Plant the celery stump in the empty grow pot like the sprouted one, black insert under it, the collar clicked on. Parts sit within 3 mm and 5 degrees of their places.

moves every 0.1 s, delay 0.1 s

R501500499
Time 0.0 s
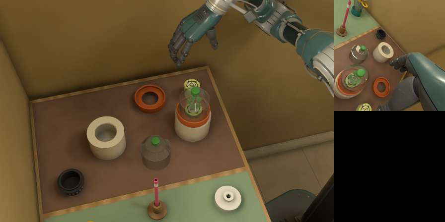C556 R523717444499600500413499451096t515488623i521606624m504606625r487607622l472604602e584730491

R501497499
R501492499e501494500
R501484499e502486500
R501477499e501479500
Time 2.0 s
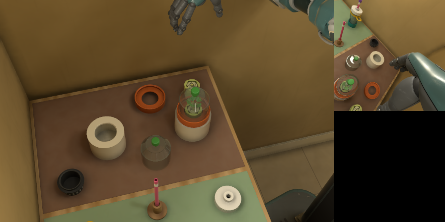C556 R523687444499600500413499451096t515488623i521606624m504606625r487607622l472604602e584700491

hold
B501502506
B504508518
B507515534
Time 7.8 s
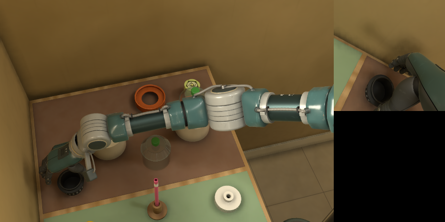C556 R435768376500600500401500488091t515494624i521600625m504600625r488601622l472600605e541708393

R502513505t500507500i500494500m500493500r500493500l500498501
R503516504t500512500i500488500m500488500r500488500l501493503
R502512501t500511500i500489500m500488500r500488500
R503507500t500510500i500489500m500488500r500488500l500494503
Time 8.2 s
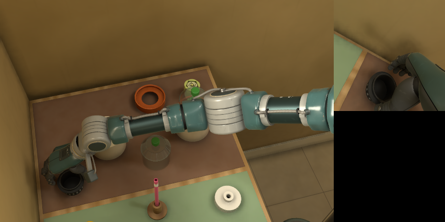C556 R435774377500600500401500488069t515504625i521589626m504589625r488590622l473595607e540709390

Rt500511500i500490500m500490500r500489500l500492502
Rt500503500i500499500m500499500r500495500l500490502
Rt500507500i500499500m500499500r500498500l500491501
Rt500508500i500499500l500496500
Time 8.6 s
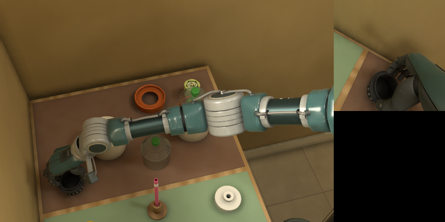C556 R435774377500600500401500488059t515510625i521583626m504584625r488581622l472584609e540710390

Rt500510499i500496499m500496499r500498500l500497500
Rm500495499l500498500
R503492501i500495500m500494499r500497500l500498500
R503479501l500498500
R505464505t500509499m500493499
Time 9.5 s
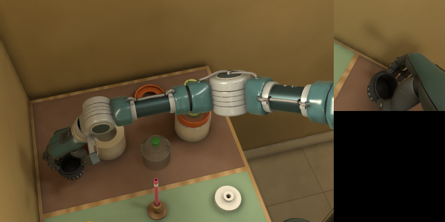C556 R440754384500600500401500488057t515511624i521582626m504584625r488577622l472579609e546705406

R531484545
R533493547
R533498547
R529501541
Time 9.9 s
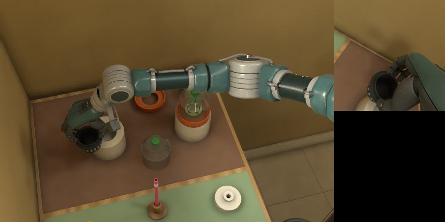C556 R450750400500600500401500488057t515511624i521582626m504584625r488577622l472579609e555707415

R523504532
R515503520500500500500
R507502509
hold
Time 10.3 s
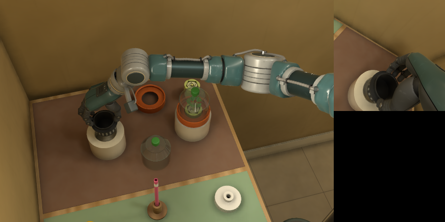C556 R459751413500600500401500488057t515511624i521582626m504584625r488577622l472579609e565710421

hold
hold
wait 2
R501500498
hold
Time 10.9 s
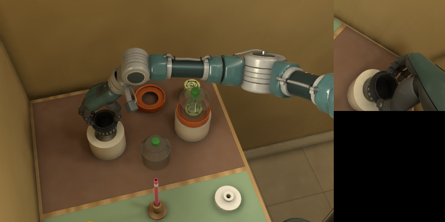C556 R458751412500600500401500488057t515511624i521582626m504584625r488577622l472579609e565710421

R500500498
hold
hold
hold
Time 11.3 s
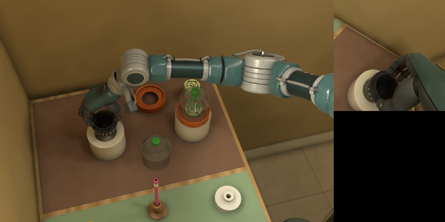C556 R458751412500600500401500488057t515511624i521582626m504584625r488577622l472579609e564710421

R501503498499500502500
R501507497498500503500
R501512497
R501514498
R501517499
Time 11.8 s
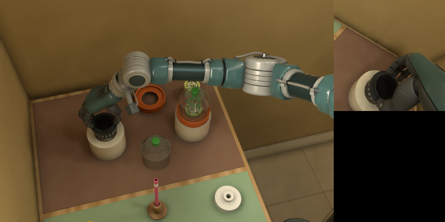C556 R458755411498600498401498488057t515511624i521582626m504584625r488577622l472579609e566713420

R501518499
R502517499
R502512499
R502507499
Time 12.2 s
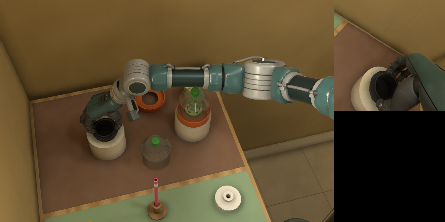C556 R458762411498600498401498488057t515511624i521582626m504584625r488577622l472579609e566715418

hold
hold
hold
R501500499t500505500i500498500m501497500
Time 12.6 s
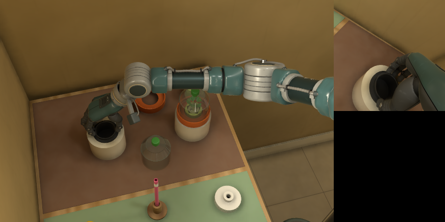C556 R458763411498600498401498488057t515511624i521582626m504584625r488577622l472579609e566715418

Rt501500500i500499500m500499500
R501498499t500499500i500501500m500501500r500501500l500501500
R501494499t500498500i500502500m500502500r500502500l500502500
R501486499t500498500i500503500m500503500r500503500l500503500
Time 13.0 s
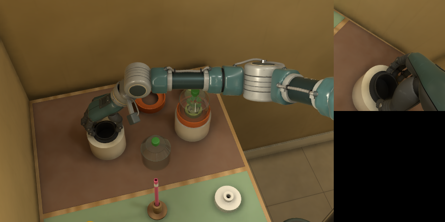C556 R458763411498600498401498488060t515509624i521583626m504585625r488578622l472580609e566715418

R504481501t500496500i500504500m500504500r500504500l500504500
R516482510t500492500i500509500m500508500r500514500l500513498
R530488520t500488500i500512500m500512500r500518500l500515496
R541495529t500491500m500508500
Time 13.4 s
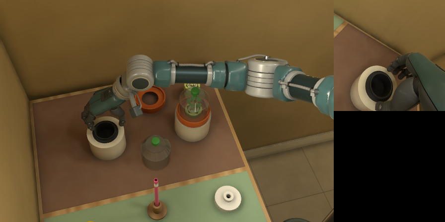C556 R463757415498600498401498488077t515501624i521593626m504594626r488592622l472593608e571715422

R546498533l500505498
R548499534500500499500r500501500
R548500534501500499500
R547500533
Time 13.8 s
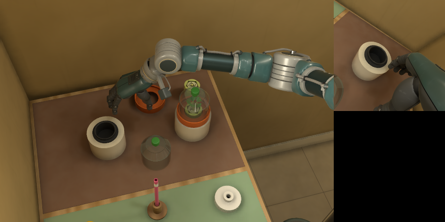C556 R482756429498600499401498488086t515496624i521597626m504598625r488598622l472598606e589717429

R547500533
R547499533500500499500
R547500533
R547500533501500499500e533500501
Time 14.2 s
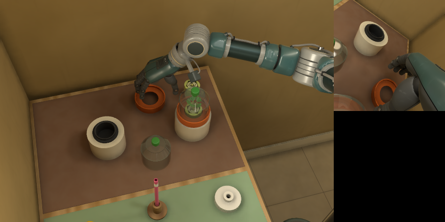C556 R498756442498600499401498488086t515496624i521597626m504598625r488598622l472598606e602717431

R547501532501500499500e530505496
R545505531e527504495
R541511528500500499500e523502496
R529519520
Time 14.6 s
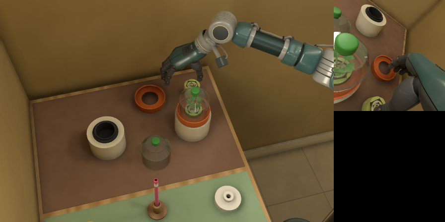C556 R519758457499600500401499488086t515496624i521597626m504598625r488598622l472598606e618718430

R516525510
R505519502
hold
hold
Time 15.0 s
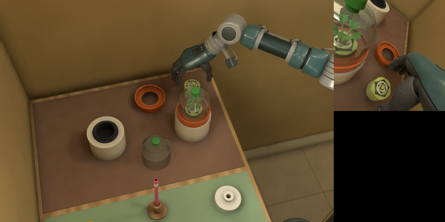C556 R523765460500600500401500488086t515496624i521597626m504598625r488598622l472598606e620720428

hold
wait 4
R499499498
hold
hold
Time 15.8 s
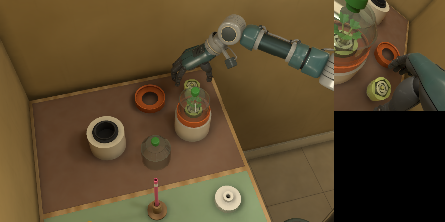C556 R523765460500600500401500488086t515496624i521597626m504598625r488598622l472598606e620720428

hold
R501508499t500504500i500498500m500498500r500498500l500498501
R502515500t500509500i500493500m500492500r500492500l500493503
R501518500t500513500i500489500m500488500r500489500l501490503
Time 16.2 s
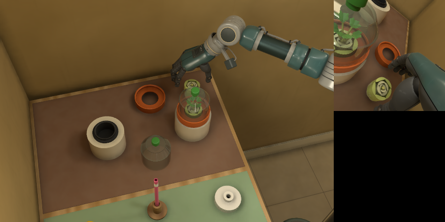C556 R523768460500600500401500488079t515500624i521594626m504595625r488595622l472596607e620721427

R501514499t500512500i500490500m500488500r500489500l501489502
R500508498t500512500i500490500m500488500r500489500l500489501
Rt500511500i500489500m500488500r500488500l500489500
Rt500508500i500490500m500495500r500494500l500495500
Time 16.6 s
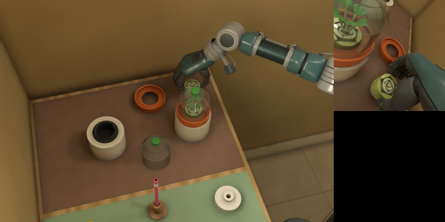C556 R523772460500600500401500488049t515515624i521580626m504579626r488580622l473580609e619722426

Rt500497500i500495500m500498500r500495500l500496500
Rt500501499i500499499r500495500l500496500
Rt500507499i499497499m500497499
Rt501513499i499496499m500497499
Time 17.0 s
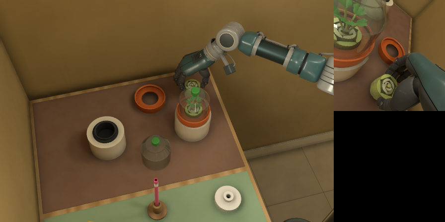C556 R523772460500600500401500488048t515514624i521577625m504577626r488574622l473575609e619722426

hold
Rt500512498i500493499m501495499r500498500l500498500
Rm501494499
hold
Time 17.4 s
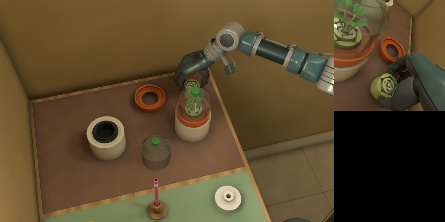C556 R523772460500600500401500488046t516517624i521577625m504577625r488571622l473573609e619722426

Rt500511499
hold
hold
R500487499
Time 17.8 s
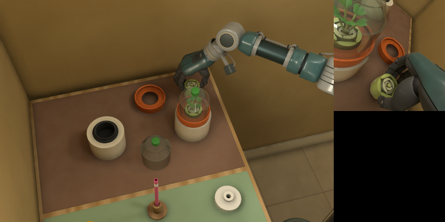C556 R523772460500600500401500488046t515516624i521577625m504577625r488570622l473572609e619722426

R499473498
R496459495500501500500
R491453491500502500500
R481454485500502500500e483494507
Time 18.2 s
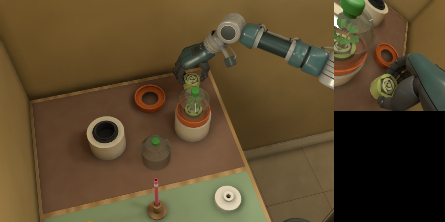C556 R521759459500600500401500489046t515516624i521577625m504577625r488570622l473572609e620717430

R472461479500502500500e472502502
R464473472500503500500e466504500
R460482469e464501501
R458491467500502500500
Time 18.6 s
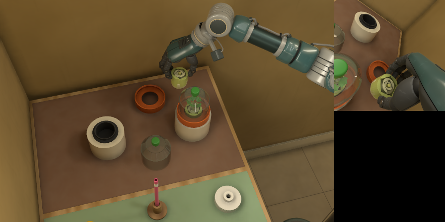C556 R510747450500600500400500493046t515516624i521577625m504577625r488570622l473572609e612718430

R457496467500503500500
R457499467
R457499466501502500500
R457499466501502500500
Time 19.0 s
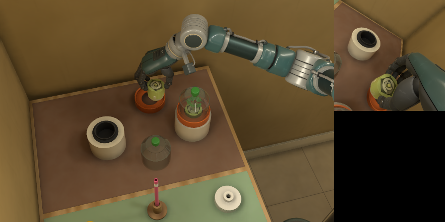C556 R490746436500600500400500496046t515516624i521577625m504577625r488570622l473572609e594718429

R457499466500503500500
R457499467500503501500
R457499467
R458499468501502501500
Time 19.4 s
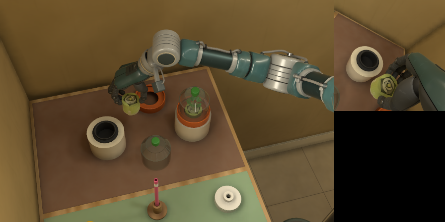C556 R475746424500600500400500499046t515516624i521577625m504577625r488570622l473572609e581717426

R461499469
R468501475500501500500
R477503481
R489502490
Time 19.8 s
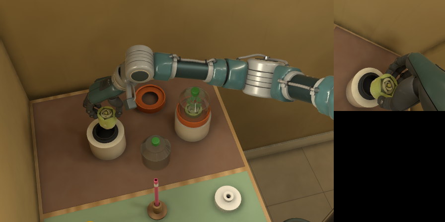C556 R458747413501600500400501501046t515516624i521577625m504577625r488570622l473572609e564713419

hold
hold
R502499500
hold
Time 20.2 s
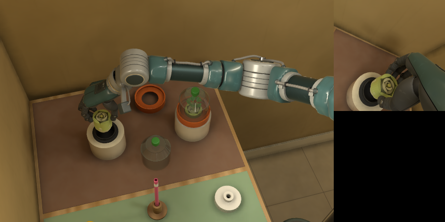C556 R458747412500600500400500501046t515516624i521577625m504577625r488570622l473572609e564713418

hold
hold
hold
R502499499
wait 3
R502504500
R502508500
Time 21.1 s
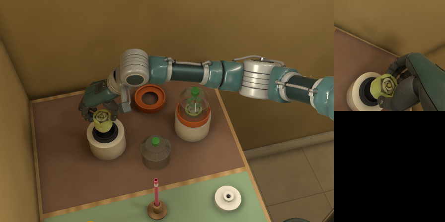C556 R458748412500600500400500501046t515516624i521577625m504577625r488570622l473572609e564713418

R502514500
R501516499
R501520499
R501521499
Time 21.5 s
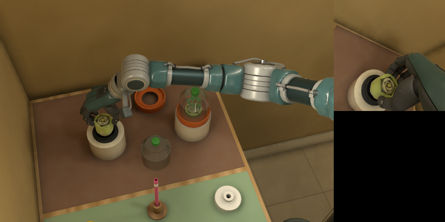C556 R458755412500600500400500501046t515516624i521577625m504577625r488570622l473572609e565715417

R502519499
R502514499
R501507499
R501502499
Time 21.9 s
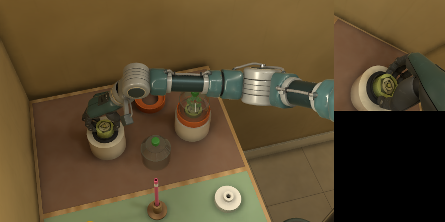C556 R458761412500600500400500501046t515516624i521577625m504577625r488570622l473572609e565717416

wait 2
Rt501510499i500497500m500496499
Rt500496501i500513499m500505499r500504500l500501500
Rt502474498i500534493m500522497r499518500l498511499
Rt501455489i500545486m500540491r499539494l498524496
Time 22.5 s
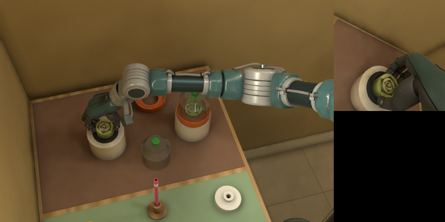C556 R458761412500600500400500501053t515514625i521584625m504580625r488573622l472573609e565717416

Rt500458485i500538484m500545485r500547487l494543482
Rt497474486i500521488r501538484l496537480
Rt498489491r501522489l500522484
Rt500496495m500505496r500510494l503508491
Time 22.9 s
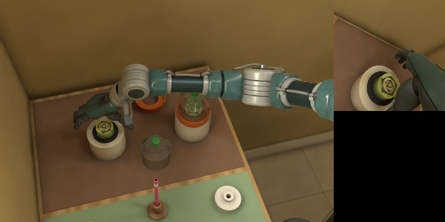C556 R458761412500600500400500501096t515467611i522628608m504627611r487624609l467618592e565717416

Rt501498497r500504497l502505493
R503494503500501500500t500506505i500494505m500493505r500495504l503497503
R508484509500502500500t500510508i500488509m500488509r500489509l502494506
R516484519500504500500t500506506i500499501m501500500r500495505l501497504
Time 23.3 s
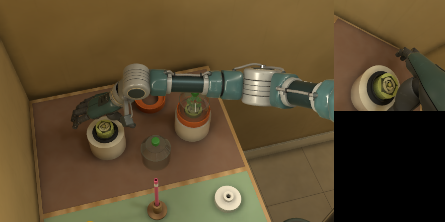C556 R458760413500600500400500502096t515468610i521626610m504626612r488627608l471621588e566717417

R526496531500507500500t500503502i499498501m500501499r500496503l501498503e521501514
R533510541500508500500t500499499i500497503m500496503r500497502
R534515544500508500500t500500499i500496504m500496504l500497503
R533516543500508500500t500501501i500496504m500496504l500498502
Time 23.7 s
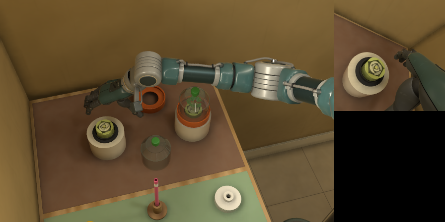C556 R467758424500600500400500509096t515472614i521622613m504624614r488621613l472617592e574718421

R533516542501509500500i500497501m500498502
R533516542501509500500i500498501
R532517541500508500500t500502501
R528518535500506500500t500501500i500498501m500498501
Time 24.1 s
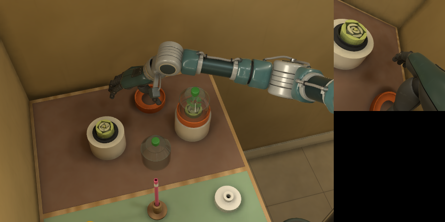C556 R481766444500600500403500522096t515474615i521618617m504619618r488619614l472616594e589721425

R521520525t500501500i500499500m500499500
R512516514i500501500
R505508505501501500500
Ri500501500
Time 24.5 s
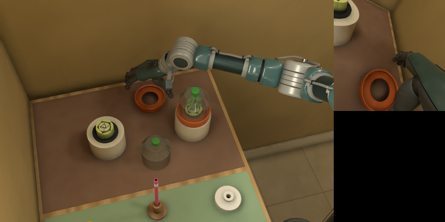C556 R489773454500600500404500526096t515475616i521618617m504618618r488619614l472615594e593722425

hold
hold
R500509498t500501501i500495503m500498502r500497502l500497502
R499518498t500508505i500489506m500492505r500492505l500492506
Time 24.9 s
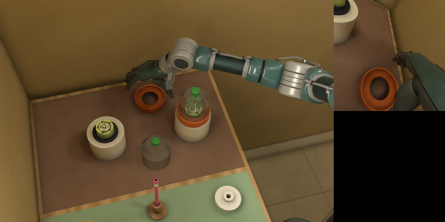C556 R489773454500600500404500527096t515475616i521618617m504618618r488619614l472615594e593723425

R499522497t500512507i500486507m500488507r500488507l500489508
R499517497i500487505m500488505r500488505l500489507
R501509498t500507503i500490502m500488502r500489503l501491506
R501502499500500500500t500505502i500494501m500496501r500493501
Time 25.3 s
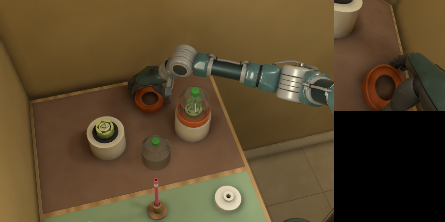C556 R488781453500600500404500527096t515486622i521602625m504605625r488606621l472603603e591725423

Rt500499500i500499501m500495500r500495500
Rt500512503i500492502m500497501r500494500l500496502
Rt500527504i499483502m500493500
Rt501539503i499477502m500490501
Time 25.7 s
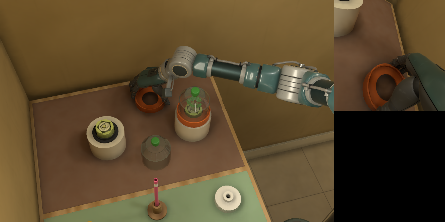C556 R488781453500600500404500527096t515488623i521600625m504601625r488597622l472597606e591724423

hold
R500494498t500535504i499476501m500486500r500495500l500497501
R500482498t500532504i499476501m500486500
R499467497t500531504i499477501m500487500l500497501
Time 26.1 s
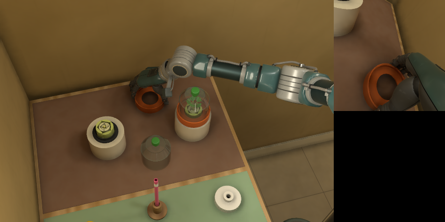C556 R488780453500600500404500527094t515490624i521599625m504600625r488595621l472594607e591724423

R498455495i499480501m501489500
R494450489t501540504i499478501m501488500r500495501
R488450483500499500500t501541504i499477501
R482456475
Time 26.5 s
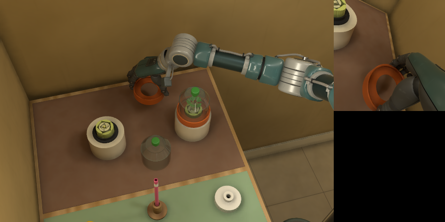C556 R487765452500600500404500527095t515489623i521598625m504599625r487594622l472592608e592721426

R477464469t500539504r501497500
R473475462
R470484458t500537504i499478501
R469492456
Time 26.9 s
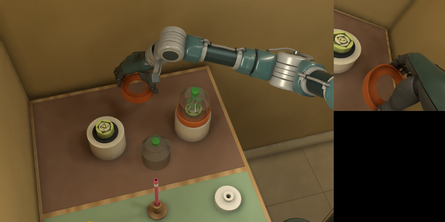C556 R477750438500600500404500526095t515489623i521598625m504599625r488595622l472592608e581717426

R469496455t500536504i499479501m501489500
R470499456
R471501458
R475505464t500534504e472493486
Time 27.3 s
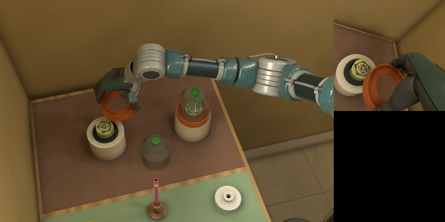C556 R464749421500600500404500526095t515489623i521599625m504599625r488595622l472592608e569716420

R482511474
R491511485
R498506494
hold
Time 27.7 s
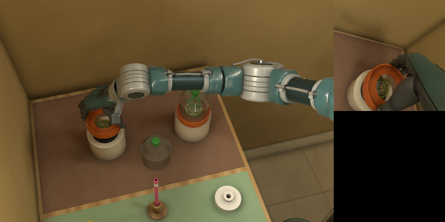C556 R457753411500600500404500526095t515489623i521598625m504599625r488595622l472592608e564715417

R501499500
hold
R501500499
R501505499501500500500
